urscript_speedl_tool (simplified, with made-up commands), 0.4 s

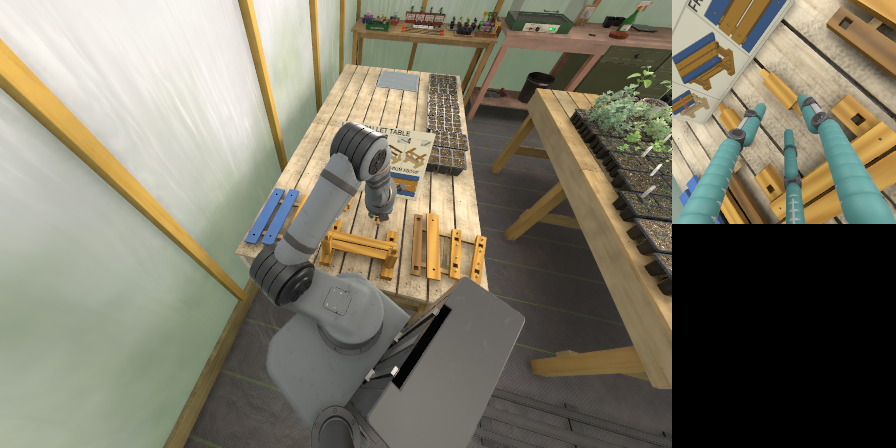R 178 729 598, 17 87 47, 94 0 -35, 57. Base. Camera 832, 0 81 59, 100 0 0

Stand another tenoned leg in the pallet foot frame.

speedl(in_tool([0.055, 0.011, 0.080, 0.19, 0.38, 0.59]), a=5)
rq_move(141)
set_base([0.000, 0.000, 0.000])
